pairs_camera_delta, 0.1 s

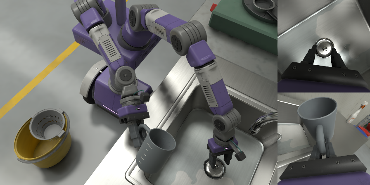R 6 163 841, 24 95 -18, -71 4 -70, 17. L 311 267 995, 8 79 61, -97 21 -13, 50. Camera 1040, 0 -54 -84

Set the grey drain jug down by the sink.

R: position x=-9 y=-16 z=+15 rotation rx=+9.5 ry=+14.3 rz=-0.9 grip=-17 | L: position x=+12 y=-44 z=-23 rotation rx=+0.1 ry=-0.1 rz=+0.0
